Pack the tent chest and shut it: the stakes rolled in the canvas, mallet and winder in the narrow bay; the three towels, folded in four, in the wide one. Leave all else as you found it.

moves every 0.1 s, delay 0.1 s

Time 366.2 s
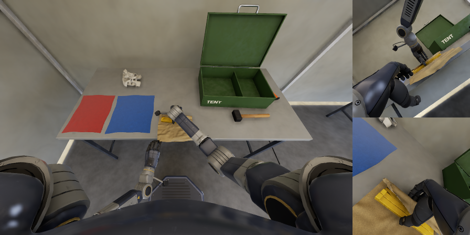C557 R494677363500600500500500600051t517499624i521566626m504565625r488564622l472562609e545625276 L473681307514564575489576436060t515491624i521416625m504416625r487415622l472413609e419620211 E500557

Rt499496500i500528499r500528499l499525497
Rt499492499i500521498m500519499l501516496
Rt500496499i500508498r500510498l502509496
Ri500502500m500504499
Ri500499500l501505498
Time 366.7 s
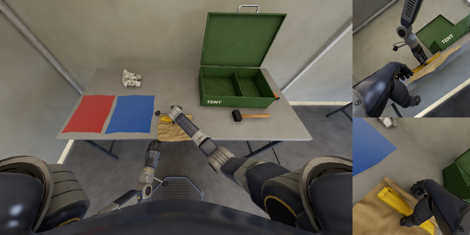C557 R494678363500600501500499600084t515498624i521597625m504596626r487596622l472593608e545625275 L473681307514564575489576436060t515491624i521416625m504416625r487415622l472413609e419620211 E500557

hold
hold
hold
hold
R501496499
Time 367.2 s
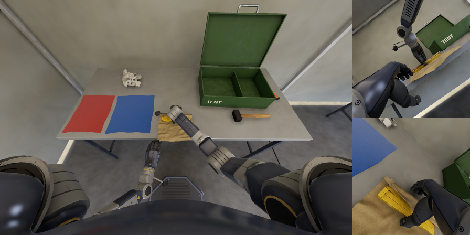C557 R494678363500600501500499600084t515497624i521596625m504596625r487597621l473597606e545625275 L473681307514564575489576436060t515491624i521416625m504416625r487415622l472413609e419620211 E500557

R501493498
R501491497
R501488496t500501500m500499500r500499500l500499500
R503484493501500500500
R506482490503500500500t500503500i500498500m500497500r500498500l500498501
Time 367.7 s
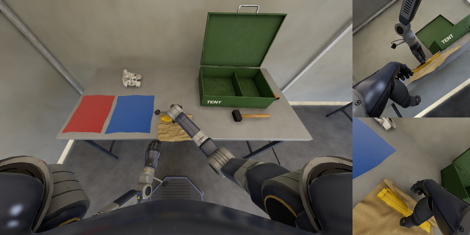C557 R495672362500600501500499600083t515498624i521596625m504596625r487596621l473596606e546626274 L473681307514564575489576436060t515491624i521416625m504416625r487415622l472413609e419620211 E500557

R510482485506500500500t500506501i500496501m500499500r500498500
R513484479508500500500t500503500i500496500m500497500r500497500l500497501
R515491472509499500500t500505500i500497500m500499500
R516498466510498500500t500509500i500495500m500497500r500496500l500497501
R517501458511497500500t500502500i500499500m500499500
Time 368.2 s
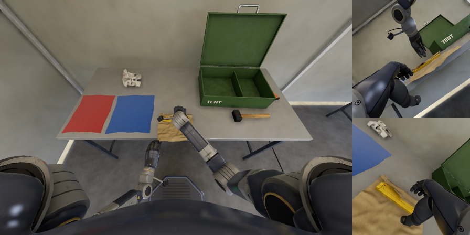C557 R502666350500599516499484599071t515505624i521591625m504593625r487592621l473593607e552632255 L473681307514564575489576436060t515491624i521416625m504416625r487415622l472413609e419620211 E500557

R517502452512496501500t500506500i500495500m500496500r500496500l500497501
R517503448512495501500t500498500i500499500l500498501
R517504449513494500500t500503500i500498500m500499500r500497500l500497501
R516505456514495501500t500509500i500495500m500498500
R515505464513496501500t499500500i500498500m500496500r500498500 L500500500
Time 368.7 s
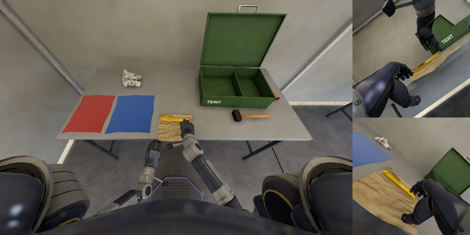C557 R511667326496592539491460591063t515510625i521586625m504590625r487588621l473589609e557627215 L473681308514564575489576437060t515491624i521416625m504416625r487415622l472413609e419620211 E500557

R511505476511497501500t500502500i500497500m500497500l500499500
R506506487508498501500t500495500i500501500m500497500
R504507492507498501500m500499500
R504510491507498501500t500498500m500498500r500499500
R505513490508498501500m500499500
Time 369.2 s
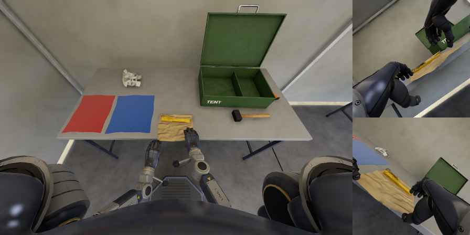C557 R516670318493584554488446583061t515509625i521585625m504586625r488586621l473588609e556620201 L473681308514564575489576437060t515491624i521416625m504416625r487415622l472413609e419620211 E500557

R506512492510498502500i500499500m500499500r500498500l500499500
R506512495512499503500r500499500
R506514496513499503500
R504515497511499502500
R504513499509500501500
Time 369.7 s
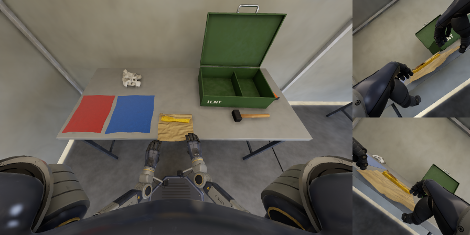C557 R518676316488572569488430571060t515509625i521584625m504585625r488585621l473587609e572622209 L472681308514564575489576437060t515491624i521416625m504416625r487415622l472413609e418620211 E500557

R504510502507500501500
R503508504505500501500
R502506504503500501500
hold
hold
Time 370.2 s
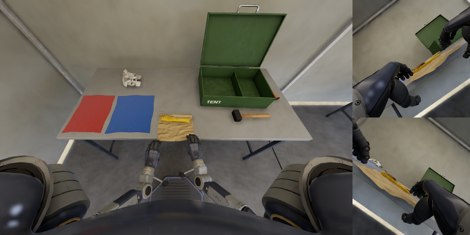C557 R519680317487564576489423563060t515509625i521584625m504585625r488585621l473587609e573624216 L472681308514564575489576436060t515491624i521416625m504416625r487415622l472413609e419620211 E500557

hold
R502500502t500501500i500499500r500499500 L500500507i500501500r500501500l500501500
R505501506t500506500i500497500m500498500l500499500 L500500516t500499500m500501500
R506502508499500500500t500503500i500498500m500499500 L500500521499500500500l500501500
R506503509498500500500t500509500i500495500m500497500r500499500l500498500 L500500522t500498500r500501500l500501500
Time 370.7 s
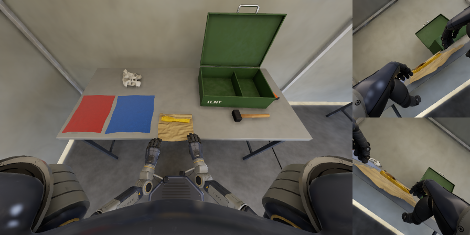C557 R521681320487565575489424564055t515513625i521582625m504584625r488584621l473586609e573625217 L472682313514565575489576436059t515490624i521416625m504416626r487416622l472414609e420622214 E500557

R505503508498500499500t500499500i500501500m500499500r500499500l500499500e495502500 L500499521498500501500t500494500i500503500m500501500r500501500l500501500
R504503506498500499500t500499500i501500500r500498500l500499500 L500500518498500501500t500499500i500501500r500502500l500502500
R502503504498500500500i500501500m500499500 L500501513498500500500t500495500i500503500m500502500l500501500
R500504503498500500500l500499500 L500504508497500500500t499500500i500501500m500501500l500501500
R500505501497500499500 L500506505497500501500t500501500m500501500
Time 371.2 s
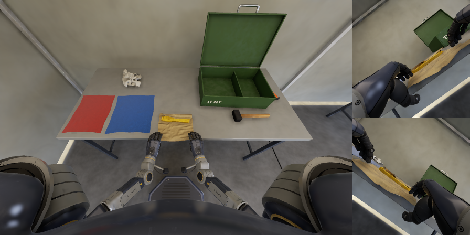C557 R523683323487567573488426566054t515513625i521582625m504582625r488583621l473584609e572625217 L472682322513568572488574433053t515486624i521419625m504418626r487418622l472416609e422624217 E500557

R501504500 L500506503m500501500
R500504500 L500505500
R500503500 L500504499
R500502498 L500502499
R500501497 L500501498
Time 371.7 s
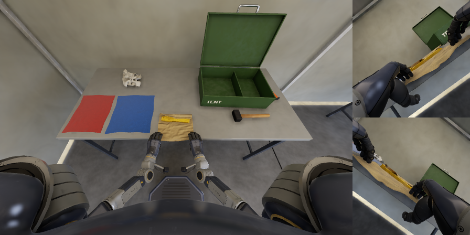C557 R523685323488569571488428568054t515513625i521581625m504582625r488582621l473584609e571626218 L472685323513569571488572432054t515488624i521419625m504418626r487418622l472416609e423625218 E500557

R500500494 L500501495
R500500493 L500500494
R500500493 L499500494
R499499495t500499500l500501500 L500500496t500501500i500500501m500500499l500499500
R497497499502500501500 L503498499502500499500i500500501
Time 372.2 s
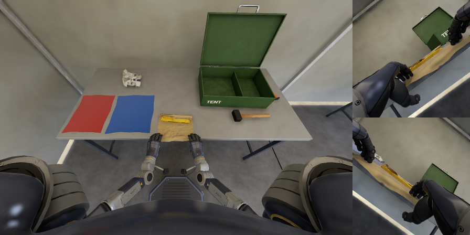C557 R523685320488569571488428568054t515513625i521582625m504582625r488582621l473584609e572625217 L472685321513569571488572432055t515488624i521418625m504418626r487418622l472416609e423624218 E500557

R495495503504500501500i500501500 L506495502503500499500i500501500
R495494506504500501500i500501500 L505494504504500499500i500500499
R497495508503500500500i500499500l500499500 L503494506503500500500t500499500i500499499r500501500l500502500
R499494508502500500500i500499500 L501494507502500500500i500500499m500501501l500501500
R500494507 L501494507502500500500i500501500
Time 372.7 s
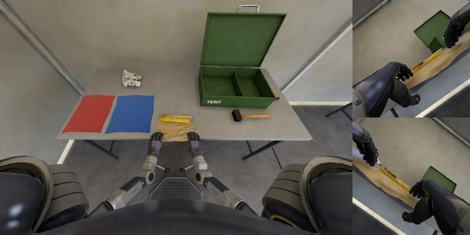C557 R521682324487565575489424564054t515512625i521581625m504582625r488582621l473584609e571626219 L474682323513565575488576436055t515488624i521418625m504418625r487418622l472417609e424625219 E500557

R500494505501500500500 L501494505
R500493502 L500493503e496499502
R500492501 L499492501
R500491500 L500491499
R500490499 L500491499
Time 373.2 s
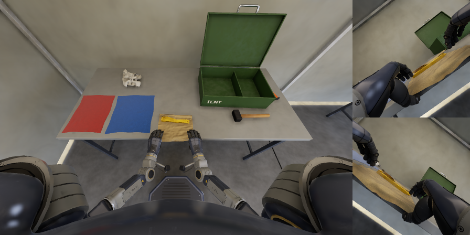C557 R521679325487564576489423563054t515512625i521581625m504582625r488582621l473584609e571626218 L474679325513565575488576436054t515488624i521419625m504419626r487419622l472416609e422625219 E500557

R500490499 L500490500
R500491499 L500491499
R500492500 L500492499
R500493500499500500500 L500492500499500500500
R500493501498500500500 L500492501
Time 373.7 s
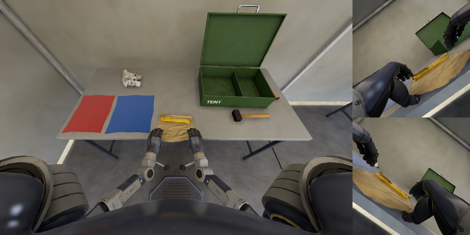C557 R521674325487564575489423563054t515512625i521581625m504582625r488582621l473584609e572625216 L474674325513565575488576436054t515488624i521419625m504419626r487419622l472416609e421624218 E500557

R500494501498500500500 L500494501498500500500
R500496500498500500500 L500496501498500500500
R500497500
hold
hold
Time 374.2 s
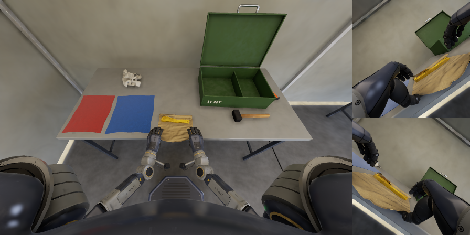C557 R521672326487567573488426566054t515512625i521581625m504582625r488582621l473584609e572624215 L474672326513567573488574434054t515488624i521419625m504419626r487419622l472416609e421623216 E500557

R500500499
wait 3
R500501500
hold
hold
R500499499
hold
R500500499t500502500i500499500m500499500r500494500l500494500 Lt500497500i500502500m500501499r500506500l500506500
R500501500t501509499i500495500m500497500 L500500500499500500500t500492500i500504500m500503499
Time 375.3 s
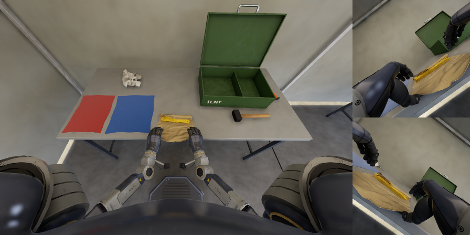C557 R521672326487567573489426566054t515512625i521581625m504582625r488582621l473583609e572625215 L474672326513567573488575434053t515487624i521419625m504419626r487419622l472417609e421623216 E500557

R500501501499500500500t500501500i500499500m500499500 Lt500498500i500501500m500501500l500505500
R500501502t500507499i500496499m500497499r500496500l500497500 L500501501499500500500t500492499i500505500m500503500r500503500l500503500
R500501502499500499500t500501500i500497500m500496500r500499500l500499500 L501501501499500501500t500501500i500501500m500499500
R499501501498500499500t500504500i500497500m500499500r500497500l500498500 L501501501498500501500t500494500i500504500m500501500r500502500l500502500
R499500501t500509499i500495500m500497500r500497500l500498500 L500501500t500499500i500503500m500503500
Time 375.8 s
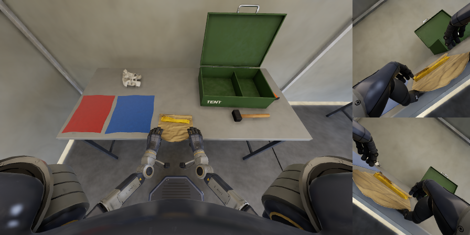C557 R521673327488568572488427567043t515519624i521576625m504577625r488575621l472577609e571625215 L474673326513568572488573433043t515481624i521424625m504421625r488426622l472424609e422624216 E500557

R500501500499500500500t500499500i500500501m500499500 L500501499499500500500m500505500
R501502499499500500500t500504500i500497500m500497500r500497500l500496500 L500502499499500500500t500498500i500504500m500505500r500503500l500503500
R501501499499500500500t500500501i500497500m500497500l500498500 L500501499499500500500m500505500
R500501498499500500500t500503500i500494499m500495500r500496500l500496500 L500501498499500500500t500497500i500504500m500504500r500505500l500505500
R500501498499500500500t500503500i500495500m500495500 L500502498499500500500t500497500i500504500m500504500
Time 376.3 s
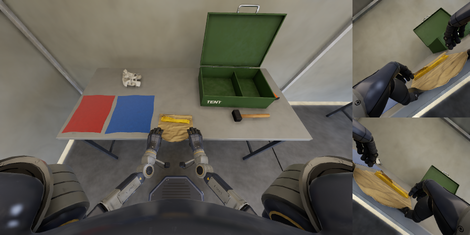C557 R521674327488570570488429569035t515523624i521572625m504574625r488571621l472573609e571625215 L474674326513570570488571431034t515477624i521429625m504428625r488429622l472427609e422624216 E500557

R500502498499500500500t500504500i500495500m500495500r500496500l500495500 L499502498499500501500t500497500i500504500m500504500r500505500l500504500
R501502498499500500500t500504500i500496500m500495500r500497500l500497500 L499501497499500501500t500497500i500504500m500504500r500503500
R501502497499500499500t500504500i500495500m500495500r500496500l500495500 L500501497499500500500t500497500i500505500m500504500r500504500l500504500
R501501497499500499500t500504500m500495500l500497500 L500502498499500500500t500496500m500504500
R500501497499500500500t500504500i500496500m500495500r500495500l500495500 L500502498499500500500i500505500m500504500r500505500l501505500
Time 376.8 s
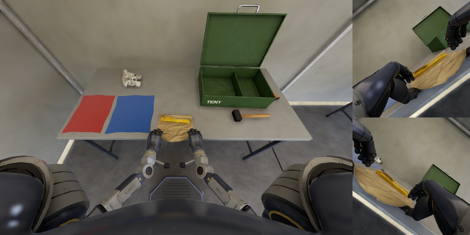C557 R521675326489571569487430570022t516528624i521564625m504566625r488565621l472567609e571625214 L474675325512572569487570429024t515473624i521435625m504434625r488435622l472433609e422623215 E500557

R500501498499500500500t499504500i500496500m500495500e496500496 L500501497499500500500t500496500m500504500
R500501498498500500500t499504500i500495500m500495500r500495500l500495500e496500496 L500501497498500500500t500496500i500505500m500504500r500505500l500506500
R500501497t500504500m500495500r500496500 L499502497m500504500l500504500
R500502497499500500500t500504500i500495500m500495500r500495500l500496500 L499501498499500500500t499496500i500505500m500505500r500505500l500505500
R501502498t500504500 L500501498t499496500m500505500
